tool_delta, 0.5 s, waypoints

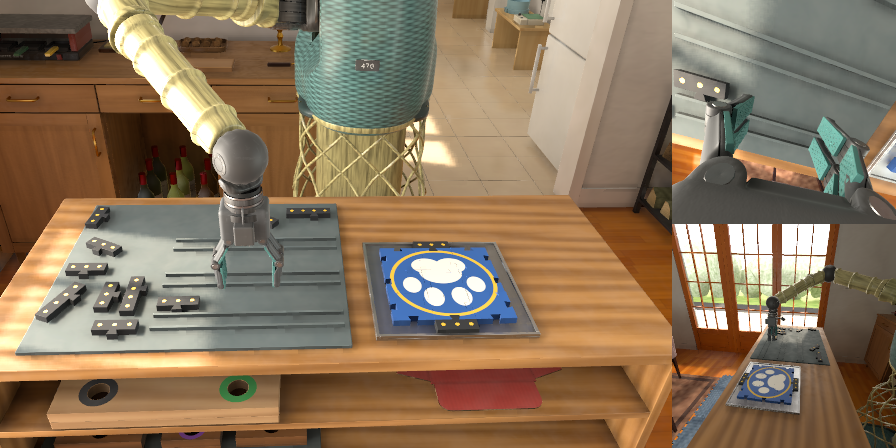R -138 646 847, 1 100 0, 100 -1 8, 82. Base. Camera 725, 1 53 85, 100 -2 0

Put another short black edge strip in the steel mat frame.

R503382518501500499500 B500500500
